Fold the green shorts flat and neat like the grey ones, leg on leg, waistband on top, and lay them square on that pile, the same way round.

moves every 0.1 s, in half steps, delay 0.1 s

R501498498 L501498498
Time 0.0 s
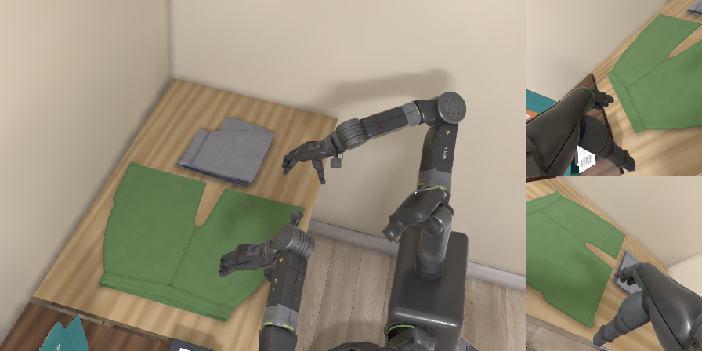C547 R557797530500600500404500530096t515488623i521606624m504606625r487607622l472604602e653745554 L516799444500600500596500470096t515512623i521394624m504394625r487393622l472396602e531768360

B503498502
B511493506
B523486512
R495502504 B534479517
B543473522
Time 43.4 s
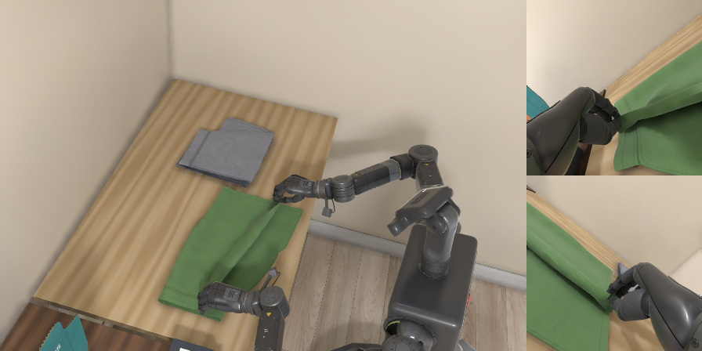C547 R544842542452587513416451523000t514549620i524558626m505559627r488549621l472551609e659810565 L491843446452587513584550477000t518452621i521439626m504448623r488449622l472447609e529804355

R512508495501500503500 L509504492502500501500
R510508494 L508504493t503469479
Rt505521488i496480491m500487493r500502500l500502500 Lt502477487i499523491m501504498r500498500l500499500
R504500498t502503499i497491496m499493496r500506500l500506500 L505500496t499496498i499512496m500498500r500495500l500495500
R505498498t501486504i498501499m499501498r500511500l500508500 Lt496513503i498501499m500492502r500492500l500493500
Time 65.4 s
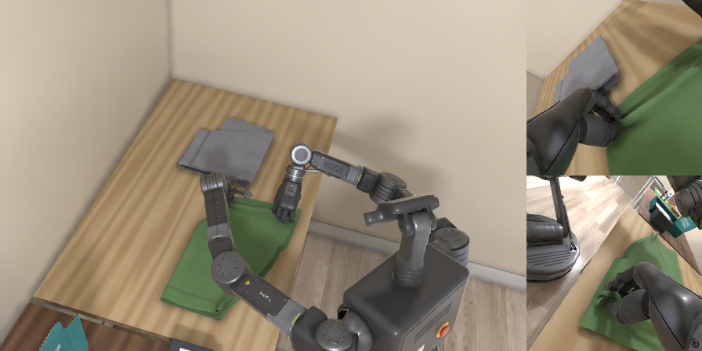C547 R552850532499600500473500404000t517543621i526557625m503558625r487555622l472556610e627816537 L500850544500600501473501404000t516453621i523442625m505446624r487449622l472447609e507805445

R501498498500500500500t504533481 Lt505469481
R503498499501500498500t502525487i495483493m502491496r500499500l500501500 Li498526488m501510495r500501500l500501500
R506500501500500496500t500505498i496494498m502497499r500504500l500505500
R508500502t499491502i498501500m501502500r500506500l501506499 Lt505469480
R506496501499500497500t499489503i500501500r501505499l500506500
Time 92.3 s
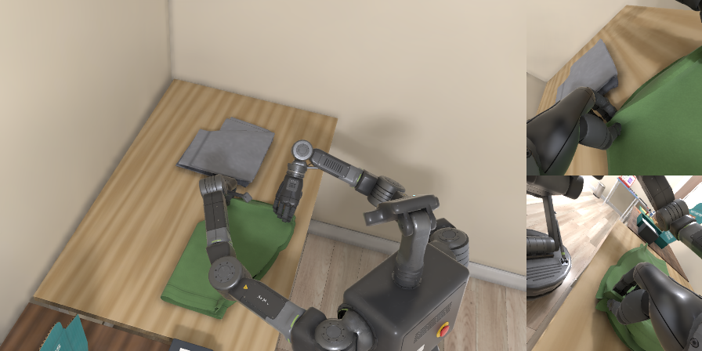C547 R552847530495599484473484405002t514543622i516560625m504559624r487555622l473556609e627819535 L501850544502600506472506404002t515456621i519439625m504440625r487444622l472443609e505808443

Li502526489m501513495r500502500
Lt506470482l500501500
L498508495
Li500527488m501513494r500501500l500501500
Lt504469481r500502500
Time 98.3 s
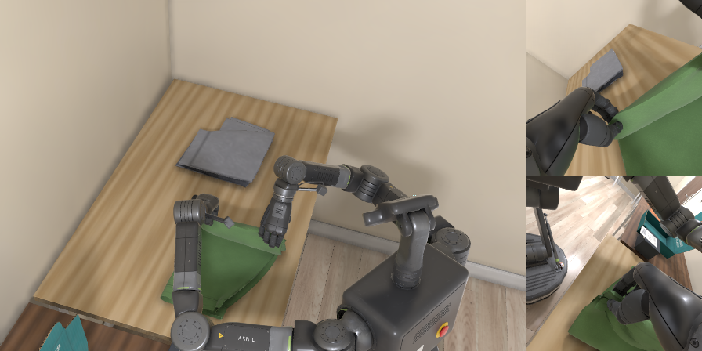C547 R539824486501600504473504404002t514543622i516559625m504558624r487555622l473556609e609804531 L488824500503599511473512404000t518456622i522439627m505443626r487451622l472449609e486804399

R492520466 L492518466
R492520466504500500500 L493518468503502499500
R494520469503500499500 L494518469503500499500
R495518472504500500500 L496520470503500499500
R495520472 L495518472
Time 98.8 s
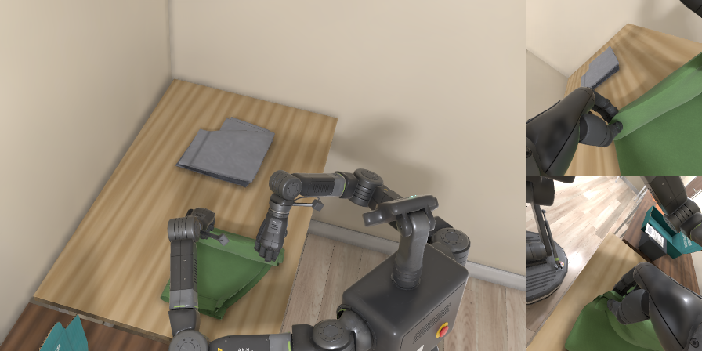C547 R537829479502600508473508404002t514543622i516559625m504558624r487555622l473556609e605805529 L486829493504599514473514405000t518455622i522439627m505443626r487451622l472449609e486806391

R495520472503500499500 L494518474
R495520472503500499500 L495520476501500498500
R496520475504500500500 L495520476503500499500e502502471
R497520477 L497520477
R497518480503500499500 L498518478
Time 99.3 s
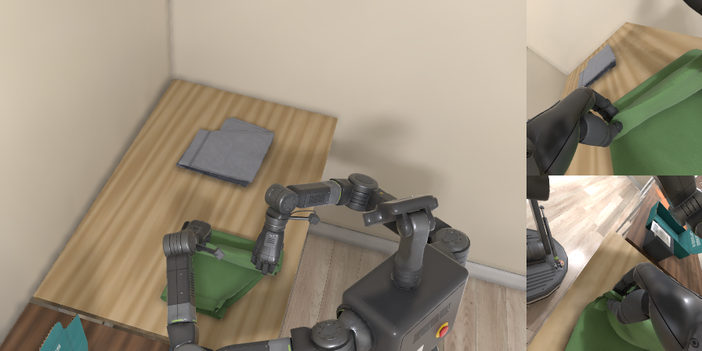C547 R535835472503599511473511404002t514543622i516559625m504558624r487555622l473556609e602807526 L484835486504599515473516405000t518455622i522439627m505443626r487451622l472449609e486808384

R498518483 L497518480
R497518485503500499500 L497516485
R497516485 L497516485503500499500
R499516486503500499500 L499516486
R500510488 L499510490
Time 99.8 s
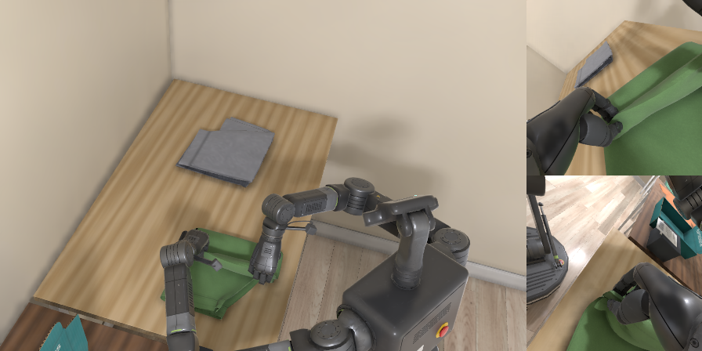C547 R534840468504599513473514405002t515543622i516559625m504558624r487555622l473556609e599810523 L483840482505598517473517405000t518455622i522439627m505443626r487451622l472449609e487809377

R501504494
hold
L503496499
hold
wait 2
R504496500 L503498502
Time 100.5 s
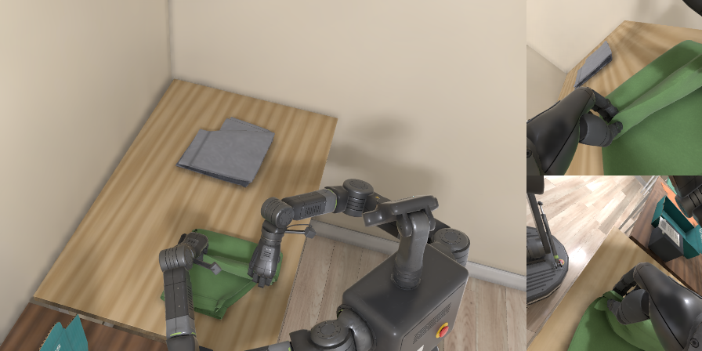C547 R534841467504599513473514405002t515543622i516559625m504558624r487555622l473556609e599810522 L482841481505598517473517405000t518455622i522439627m505443626r487451622l472449609e488810376

L502496504
hold
hold
hold
R500498496 L503498495
R501500489 L500500491
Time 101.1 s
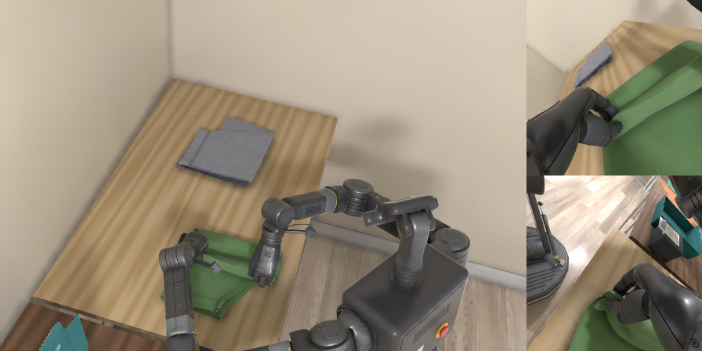C547 R534841467504599513473514405001t515543622i516559625m504558624r487555622l473556609e599810522 L482841481505598517473517405000t518455622i522439627m505443626r487451622l472449609e487810377

R500502484 L499500486
R497502480 L495500484
R496504479502502501500 L496502482
R497506480 L498504483
R499508481t506535479 L498504483
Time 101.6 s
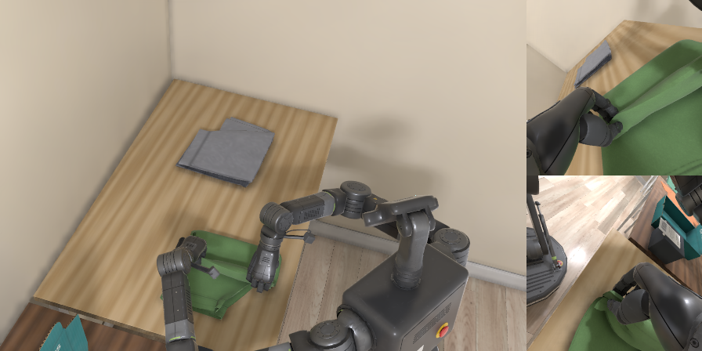C547 R532842462504599514472515405002t514543622i516559625m504558624r487555622l473556609e597810520 L481842477505598517473517405000t518455622i522439627m505443626r487451622l472449609e488809373

R498508483499500502500 L497504485
R499508486l500499500 L498504487
R500506488t506534480 L499504490t503466479
R499502493t504525487i504481493m500492497r500501500l500501500 L501500494t501475486i498524490m499511494r500498500l500498500
Rt502506497i504491497m500498499r500504500l500505500 Lt498493497i498513495m499505497r500493500l499494500
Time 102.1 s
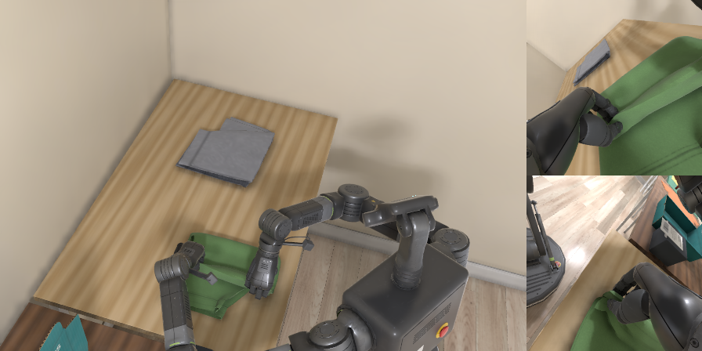C547 R532844459503599514472514405002t515543622i517560625m504558624r487555622l473556609e596812519 L480843475505598517473517405000t518455622i523439627m505442626r487451622l472449609e489809370

R503498499t500492502i502500500m500502501r500506500l500507500 Lt496507502i497504498m499501499r501492500l500493500
Rt499491502i500501500 Lt496508502i494502499m500500499r500493500l499494500
Rt499491502i501502501m500502501 Lt498507501i497501499m501500499r500496500l501496500
Rt499494501i501503501m500502500r500502500l500502500 Lt498505500i498499499m501498499r500497500l501496500
Rt500496500i500504500m500503500r500503500l500503500 Lt499505500i500496500m500496500r500496500l501495500
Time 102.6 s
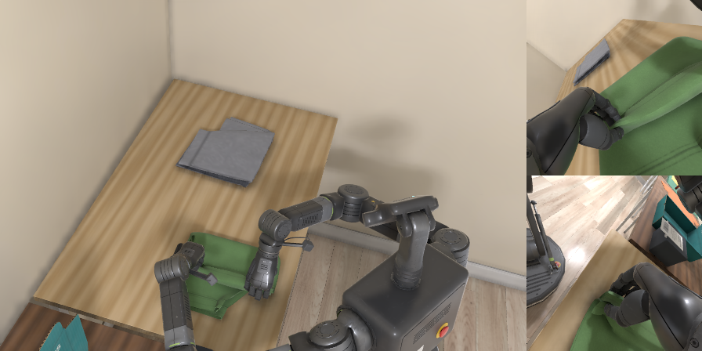C547 R532844459503599514472514405013t515532624i521560625m504561626r487561622l473563609e595812518 L480843474505598517473517405008t515466624i520442625m504442625r487442621l472441609e489809370

Rm500503500l500503500 Lt500502500
hold
Rt500498500i500502500m500502500r500502500l500503500 Lt501502500i500497500m500497500r500497500l500497500
Rt500497500i500503500m500503500r500503500l500503500 Lt501503500i500496500m500496500r500496500l500496500
Lm500497500
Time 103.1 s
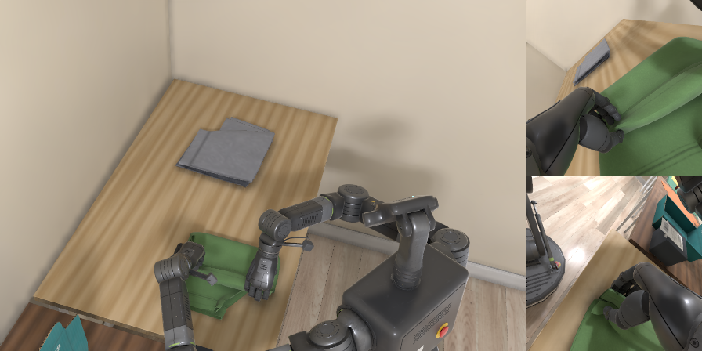C547 R532844459503599514472514405022t515528624i521565625m504565625r487565622l473568609e595812518 L480843474505598517473517405019t515470624i521436625m504436625r487436621l473434609e489809370

hold
Rt500498500i500502500m500502500r500503500l500502500 Lt500502500i500498500m500498500r500498500l500498500
Rt500497500i500503500m500503500r500504500l500504500 Lt500504500i500496500m500496500r500496500l500496500
Rm500503500 Li500497500
hold
Rt500498500i500502500m500502500r500502500l500502500 Lt500502500i500498500m500498500r500498500l500498500
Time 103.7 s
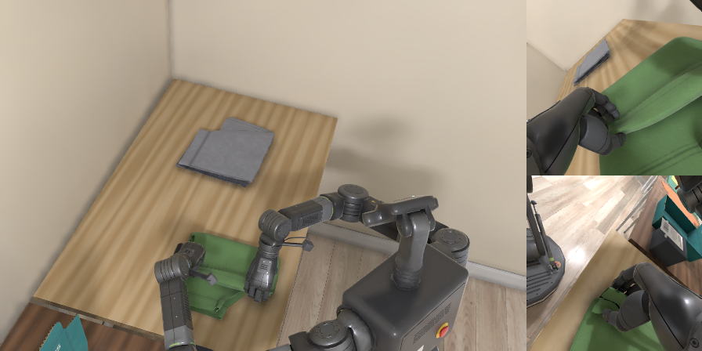C547 R532844459503599514472514405030t515525624i521569625m504569626r487570622l473572609e595812518 L480843474505598517473517405028t515474624i521432625m504431625r487431622l473429609e489809370

Rt500497500i500503500m500503500r500502500l500503500 Lt500504500i500496500m500496500r500496500l500496500
Lm500497500
hold
hold
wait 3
R500496504495500502500t500497500i500503500m500503500r500503500l499502500 L505496503495500502500t500503500i500497500m500497500r500498500l500497500
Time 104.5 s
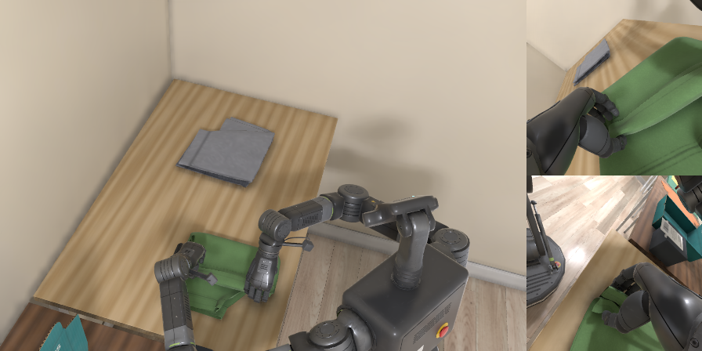C547 R532844459503599514472514405036t515522624i521572625m504573626r487573622l473575609e595812518 L480843474505598517473517405036t515479624i521427625m504428625r487427622l472425609e489809370

R500494509489500503500i500502500m500502500 L509494505488500505500t500502500i500498500m500498500l500498500
R499496511485500503500t500495500i500505500m500504500r500505500l500504500 L511494509484500505500t500505500i500496500m500495500r500495500l500496500
R499496511486498504500t501498500i500502500m500502500r500502500l500502500e512510507 L512496507484500505500t500502500i500498500m500498500r500498500l500498500
R499498506486498504500t501495500i500505500m500505500r500505500l500505500e513510505 L510496506484500505500t500505500i500495500m500495500r500495500l500495500
R499498506485500505500 L508496502485500505500t500504500
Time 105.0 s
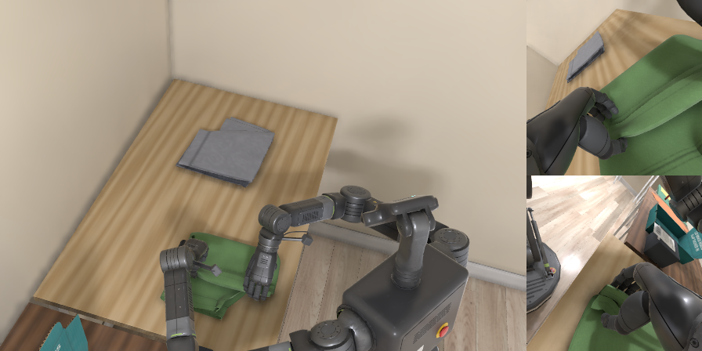C547 R531844461501600504473504404045t515517624i521577625m504577626r487577622l473579609e598814520 L482843475502600506473506404045t515483624i521423626m504423625r487423622l472421609e488808375

R500500504485500503500 L508498502485502505500
R499500506486500504500 L508500502484500505500
R498502503486500504500 L507500504484500505500
R500504504485500505500 L506502501484500505500
R500506504485500505500 L506502501485500505500
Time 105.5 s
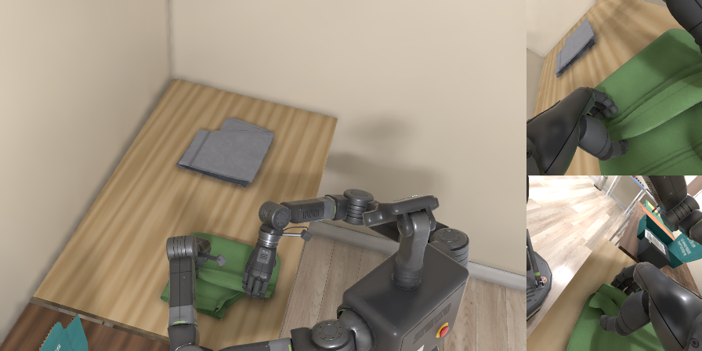C547 R530844461498600491473491404052t515514624i521580625m504580626r487581622l472583609e601819520 L483843476498600492473491404052t515486624i521420625m504420625r487419622l472417609e486807381

R499506502486500504500 L506504501485500505500
R498504495492500502500 L503502495
R498502487 L498498487
R497498480 L497496480
R498498478 L497496480
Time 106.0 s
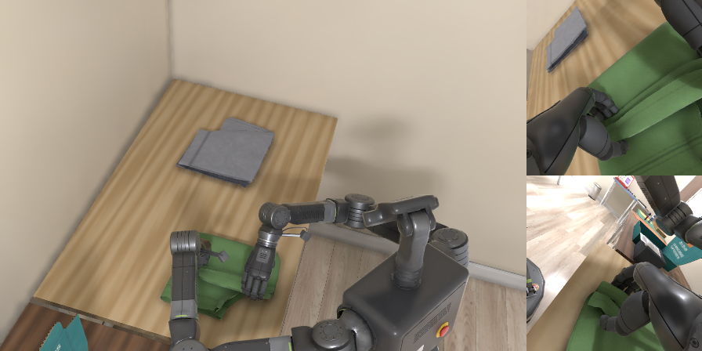C547 R529846460495599483474483405052t515514624i521580625m504580626r487581622l472583609e603823520 L483844474495599484473483405052t515486624i521420625m504420625r487419622l472417609e486806385

R499498481 L498498483
R498498483 L497498485
R496498482 L498498483
R496498482 L496498482
R498498483 L496498482
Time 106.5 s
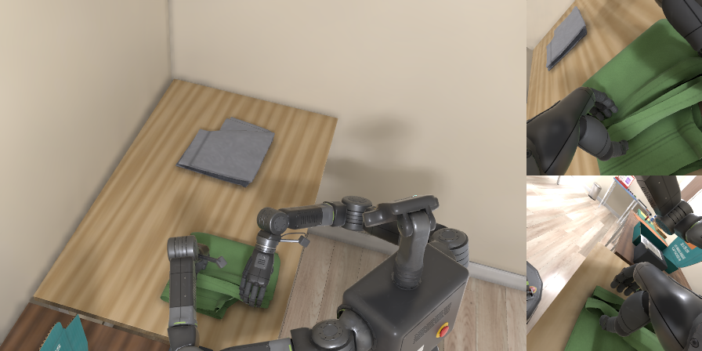C547 R527846455495599483474483405052t515514624i521580625m504580626r487581622l472583609e601823518 L482844469495599484473483405052t515486624i521420625m504420625r487419622l472417609e486806380

R498498483 L496498482
R498498483 L498498483
R498498483 L496498482
R498498483e490492497 L496496482
R496498482e488486500 L496496482
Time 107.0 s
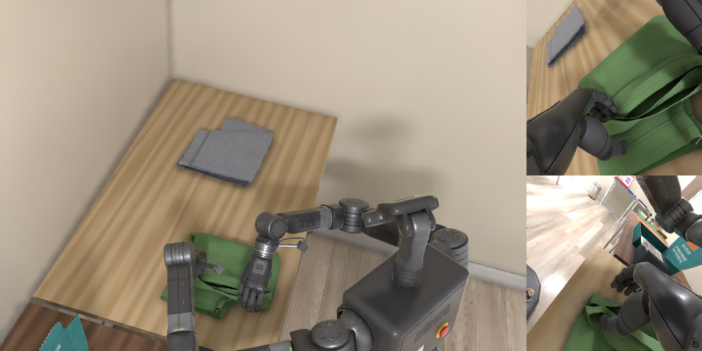C547 R526846451495599484474483405052t515514624i521580625m504580626r487581622l472583609e599823516 L480845465495599484473483405052t515486624i521420625m504420625r487419622l472417609e487805376

R496496482e488482500 L496498482
R496498482e489484499 L496498482
R499498481e490484497 L498498483
R499498481e490484497 L498498483
R498496483e490484497 L496498482
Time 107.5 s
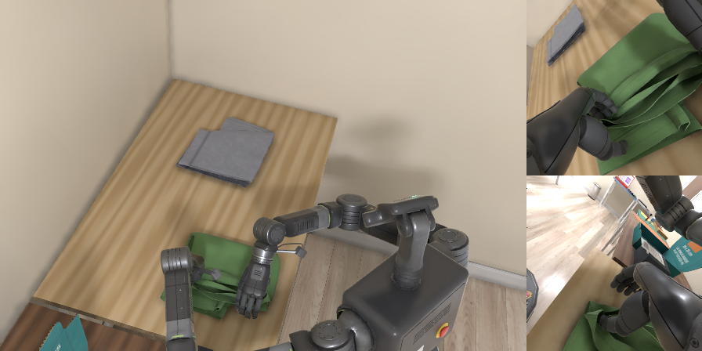C547 R525846445495599484474483405052t515514624i521580625m504580626r487581622l472583609e596818515 L479844460495599484473483405052t515486624i521420625m504420625r487419622l472417609e488804371

R497498485e490486497 L496498482
R499498490e492492498
Re497496498 L502498497
hold
hold
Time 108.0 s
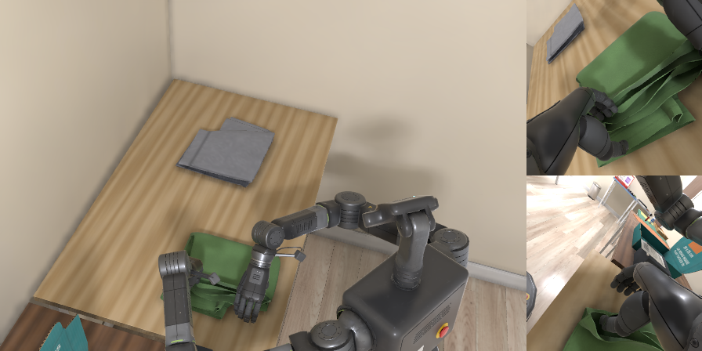C547 R524846443495599484474483405052t515514624i521580625m504580626r487581622l472583609e594817515 L478845458495599484473483405052t515486624i521420625m504420625r487419622l472417609e488804369

L503498499m501500500
hold
hold
hold
hold
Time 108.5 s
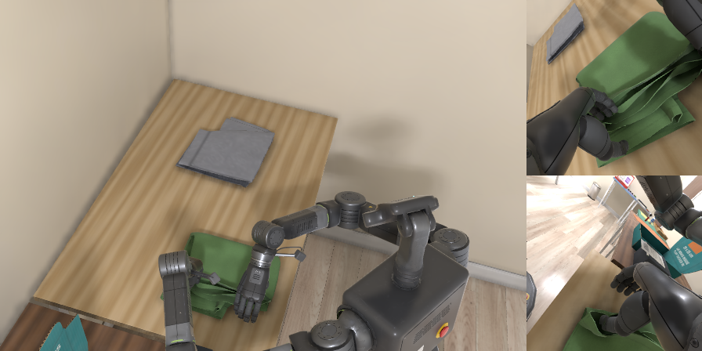C547 R524846443495599484474483405052t515514624i521580625m504580626r487581622l472583609e594816515 L478845458495599484473483405052t515487624i521420625m505420625r487419622l472417609e488804369

Lm499500500
hold
R501498498 L501498498
R499498493e494492499 L499498493m500500499
R498498487e490486497 L499498486
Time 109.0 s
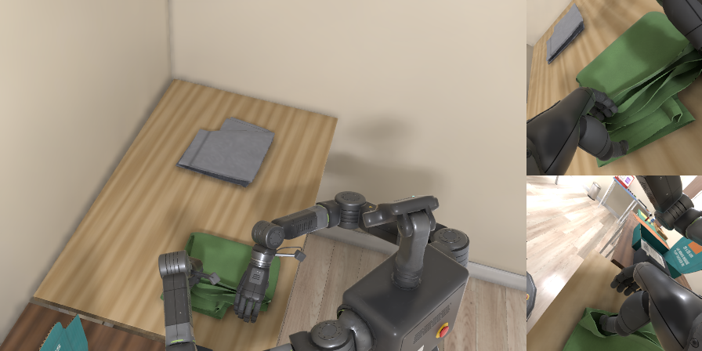C547 R524846443495599483473483405052t515514624i521580625m504580626r487581622l472583609e594816515 L478845457495599484473483405052t515487624i521420625m504420625r487419622l472417609e488803368

R499498486e490484497 L498498483
R498498483e490484494 L496496482
R500498484e489484496 L498498483m500499501
R497498485e489484496 L497498485m500500501
R499498486e490484494 L497498485
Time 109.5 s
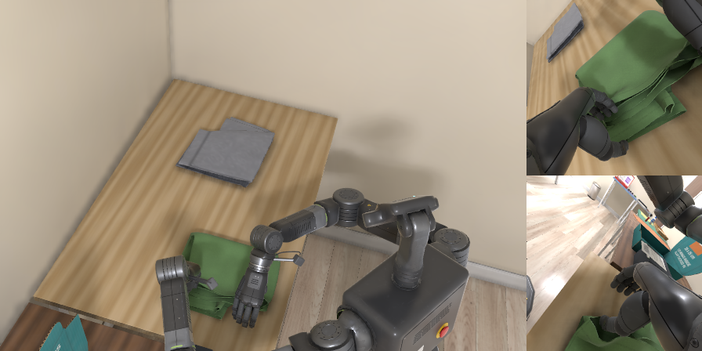C547 R523846439495599484474483405052t515514624i521580625m504580626r487581622l472583609e592813515 L477845453495599484473483405052t515487624i521420625m504419625r487419622l472417609e489803365

R497498485e491484492 L497496485
R497498485e490482494 L498498483
R497498485e488484493 L498498483
R499498486e490484494 L497498485
R499496486e491486492 L497496485
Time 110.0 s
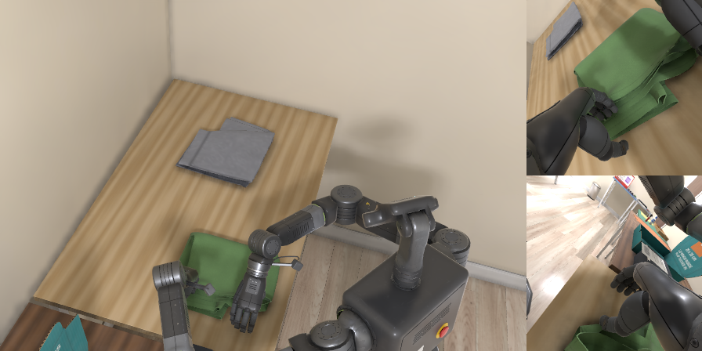C547 R522846435495599484474483405052t515514624i521580625m504580626r487581622l472583609e590808513 L475845449495599484473483405052t515487624i521420625m504420625r487419622l472417609e490802362

R499498486e490492490 L498496483
R497496485e491496488 L497494485
R500490488 L500488488
R499480493 L499480493
R501466498 L502468497
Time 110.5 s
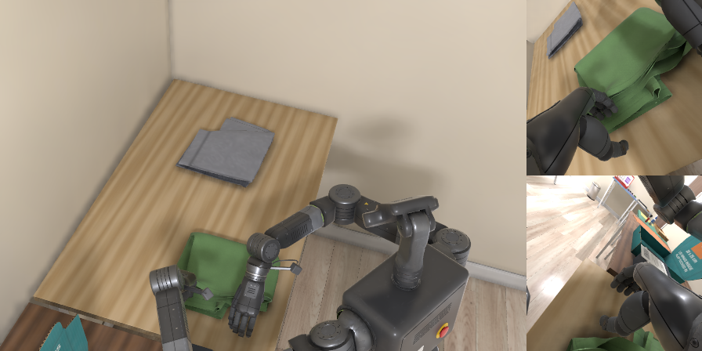C547 R521845432495599484474483405052t515514624i521580625m504580626r487581622l472583609e588806512 L474843446495599484473483405052t515487624i521420625m504420625r487419622l472417609e491800359

R503456499e494462503 L502460501
R505452503e496450507 L504458505
R505456507e499458506 L504464505498500499500
R504472505 L504476505
R503488502
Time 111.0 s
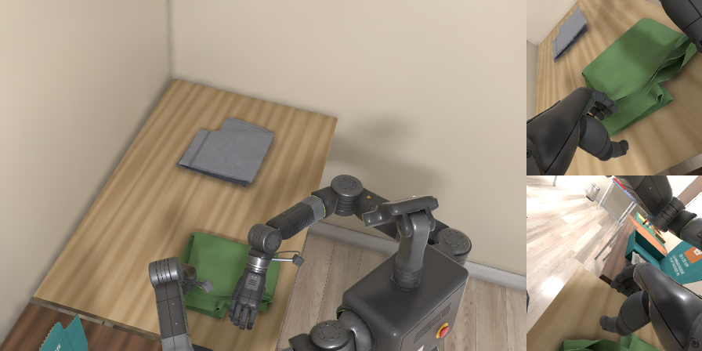C547 R521835433495599484474483405052t515514624i521580625m504580626r487581622l472583609e587797513 L475835446495599484473483405052t515487624i521420625m504420625r487419622l472417609e490799360

hold
hold
R506498510503500499500t500503500i500499500m500498499r500498500l500498500 L502494508t500499500i500501500m500501500r500501500l500501500
R511498520505500498500t500508500i500493500m500493499r500493500l500492500 L504490518t500495500i500505500m500505500r500505500l500505500
R514498528508500498500t500513500i500488500m500488500r500488500l500487500 L504490525m500505500
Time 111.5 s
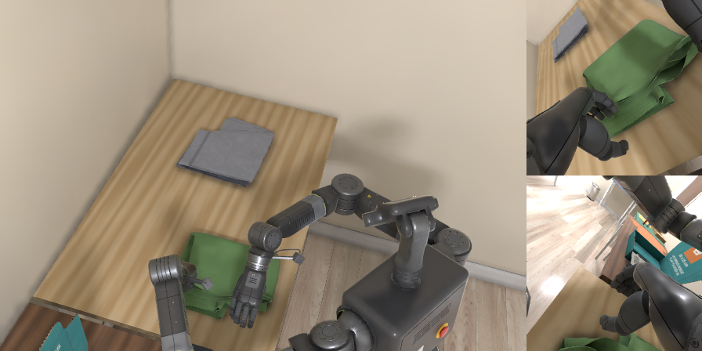C547 R521835434496599485473484405049t515515624i521580625m504579625r487580622l472581609e587796513 L475834447496599484473483405051t515486624i521420626m504420625r487420622l472418609e490799361

R516498532508500498500t500511500i500488500m500489500r500487499l500487500 L505490528502500501500t500495500i500505500m500505500r500505500l500505500
R517498535511500497500t500510500i500489500m500489500l500495500 L505490528i500502500m500501500e493496521
R518498538511500497500t500503499i500497499m500499499r500495500l500496500 L506488531t501488498i500507499m500503499l500501500e491498527
R518498538511500497500t501517494i500491497m500495498r500496500l500496500 L506488533t500499500i500501500m500501500
R518498540511502497500t500502500i500498500m500497500 L506490538
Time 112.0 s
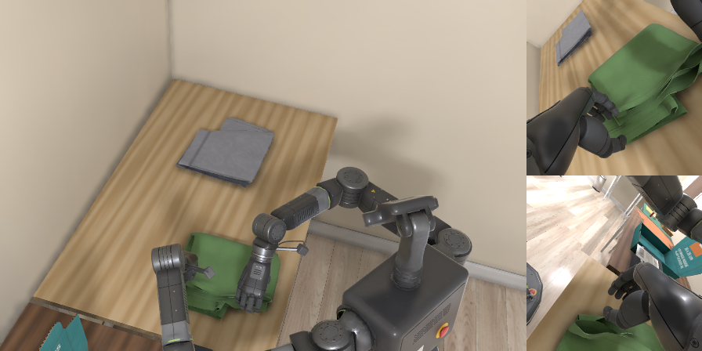C547 R525835443498600493473493404021t516530624i521564625m504566625r487565622l472567609e590793517 L475832455495599484473483405033t515476624i521429625m504427625r487426622l472424609e488799368

R521500540514500496500t500506499i500497500m500498500 L505490540502500501500
R520500541514500496500t502517493i499490497m500495498e512474511 L507490541
R521500540516500495500t500496502i500502501m500501501 L509490542503500499500
R520502541516500495500t500503499i500498499m500498500 L509490542
R522508542516500495500t499488504i501505502m500502502 L508494543
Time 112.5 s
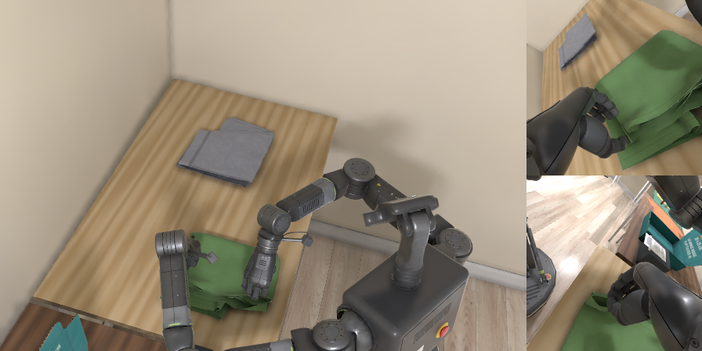C547 R530835454501600505473505404005t516540622i521559624m504561624r487563621l472564609e595788521 L476830465496599485473485405038t515480624i521427625m504427625r487426622l472424609e486800377

R522514542514500496500i500503501 L507494545
R520518534514500496500 L508494546502500501500
R516522525514500496500 L508494546
R510522515511500497500 L509496544503498499500
R506522506 L509498544
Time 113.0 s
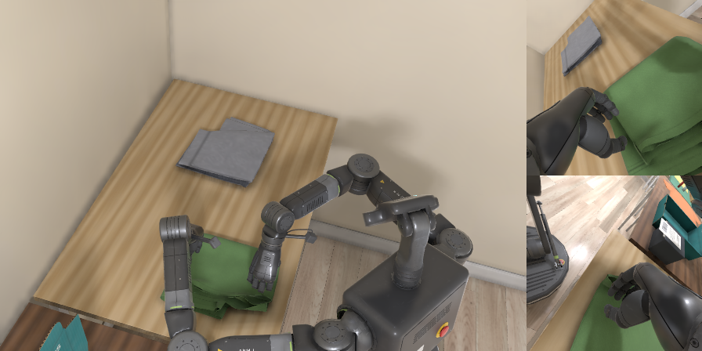C547 R534840463505598517473518405015t515532624i521562625m504562625r487563621l472564609e598786524 L478830477496599486473485405038t515480624i521427625m504427625r487426622l472424609e485801388

R503522502503500499500 L509498544504500500500
R502522501 L509500544
R503520499 L509502544
R503516499502500501500 L509502542502500501500
R501510494e492498493 L509502542
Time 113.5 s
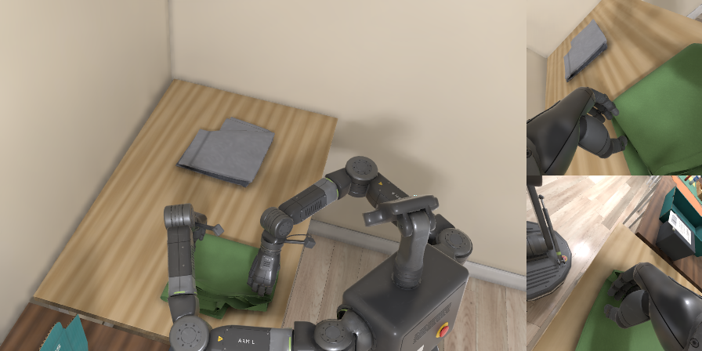C547 R534846464506598519473520406015t515532624i521562625m504562625r487563621l472564609e597788524 L479830489496599488473488405038t515480624i521427625m504427625r487426622l472424609e485802399

R499502486 L510504540503500499500
R497498480 L509506537503500499500
R497498480 L509506537
R496498482 L508506534502500501500
R496498482 L509504533
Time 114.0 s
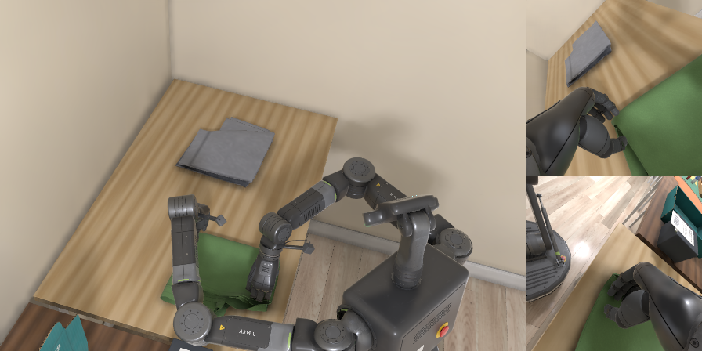C547 R533847460506598520473521406015t515532624i521562625m504562625r487563621l472564609e595788522 L481832499497599489473489404038t515480624i521427625m504427625r487426622l472424609e487803408

R497498480 L508504530504500500500
R499498481e488514489 L508504527
R499498481e490520490 L507506525
R496498482e488520489 L506504522
R496498482 L506500513
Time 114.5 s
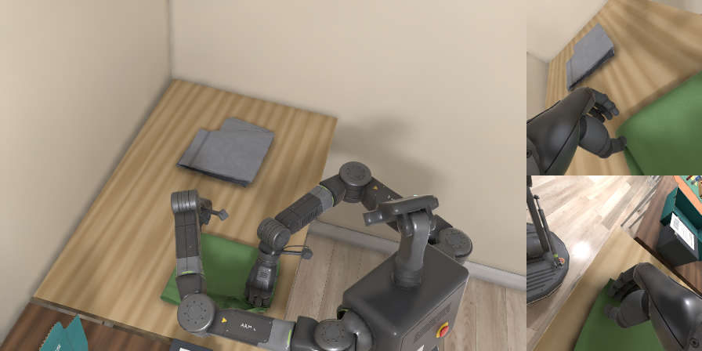C547 R532847455506598520473521406015t515532624i521562625m504562625r487563621l472564609e592790519 L482834506497600491473491404038t515480624i521427625m504427625r487426622l472424609e489803415

R498500483
R497498480
R497498480 L503498499
R498498483
R498498483
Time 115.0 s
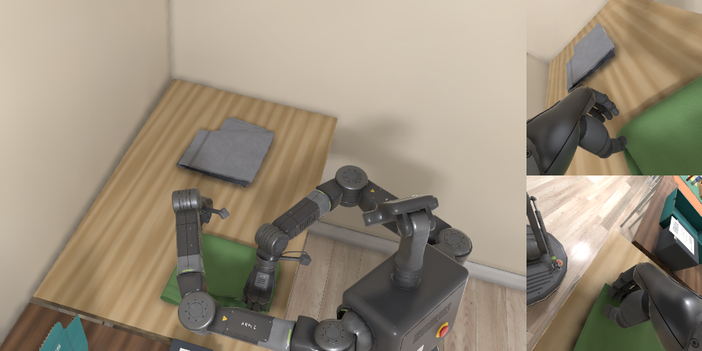C547 R531847451506598520473521406015t515532624i521561625m504562625r487563621l472564609e590791516 L482835507497600492473491404038t515480624i521427625m504427625r487426622l472424609e489803415

R497498480
R497498480
R497498480i501502501
R499500481
R498500483
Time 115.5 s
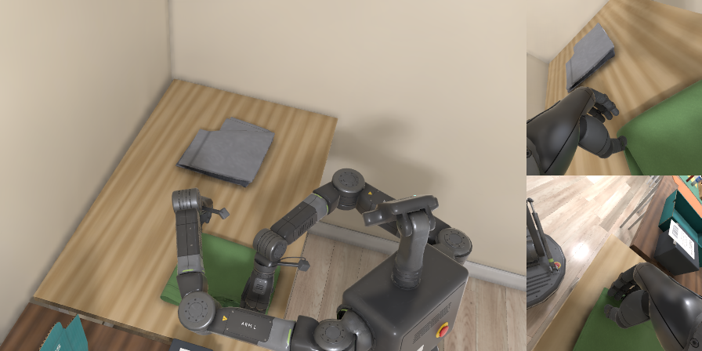C547 R529847446506598520473521406015t515532624i521562625m504562625r487563621l472564609e587791513 L482835507497600491473491404038t515480624i521427625m504427625r487426622l472424609e489804415

R498498483i499500500
R496498482i499499500
R496498482
R496498482
R498496483
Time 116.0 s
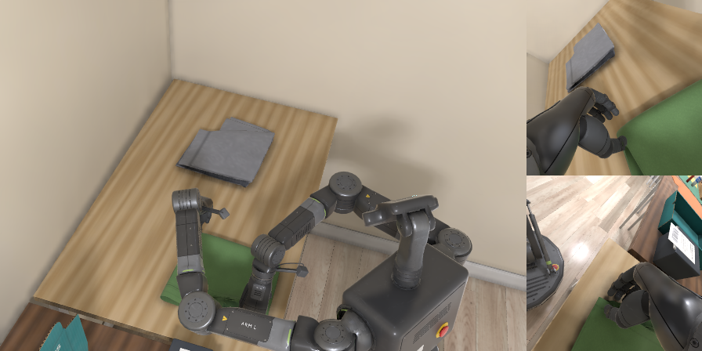C547 R528848441506598520473521406015t515532624i521562626m504562625r487563621l472564609e584791509 L482835507497600491473491404038t515480624i521427625m504427625r487426622l472424609e489804415

R499486486
R500474488
R501456494e495474493
R502448497e499470497
R503460499
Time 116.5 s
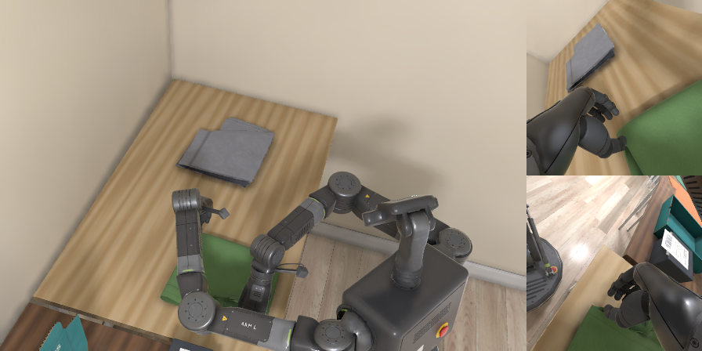C547 R527842439505598520473521406015t515532624i521562626m504562625r487563621l472564609e583789508 L482835507497600491473491404038t515480624i521427625m504427625r487426622l472424609e489804415

hold
hold
hold
hold
R505494507500506500500t500494501i500506500m500506500r500506500l500506500
R505492515500514500500t500488501i500512500m500511500r500511500l500512500
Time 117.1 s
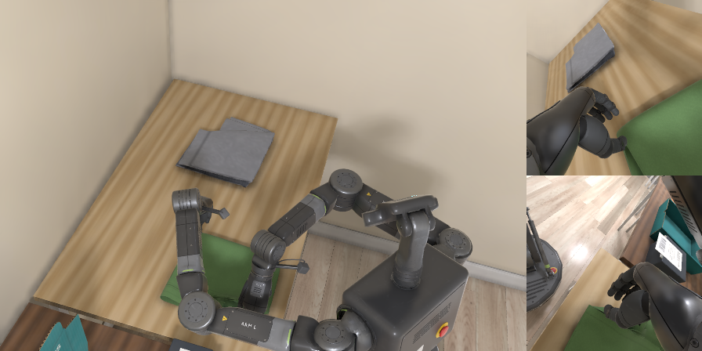C547 R527839439506598520473521406016t515532624i521562626m504563625r487563621l472565609e583786508 L482835507497600491473491404038t515480624i521427625m504427625r487426622l472424609e489804415

R506490522499520502500t500489500r500510500
R507492525499522502500
R508490526499522502500
R508490527500524500500
R508488527500526500500
